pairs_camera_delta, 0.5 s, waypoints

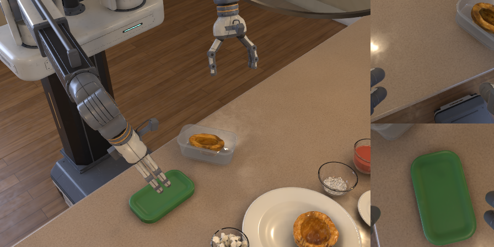R -87 109 1025, 36 56 75, 51 55 -66, 115, tips 0 -66 146, 12 65 146, -12 65 146. L 139 -164 1213, 13 93 35, -96 21 -20, 102, tips 0 60 145, 12 -59 147, -12 -59 147. Camera 873, -4 -74 -67

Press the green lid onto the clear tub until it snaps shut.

R: position x=+27 y=+29 z=+11 rotation rx=-1.5 ry=-9.0 rz=-4.7 grip=+1 thumb thumb_x=+0 thumb_y=+0 thumb_z=+0 index index_x=+0 index_y=+0 index_z=+0 middle middle_x=+0 middle_y=+0 middle_z=+0 | L: position x=+40 y=-79 z=+49 rotation rx=+1.9 ry=-12.8 rz=-11.6 grip=+1 index index_x=+0 index_y=+0 index_z=+0 middle middle_x=+0 middle_y=+0 middle_z=+0
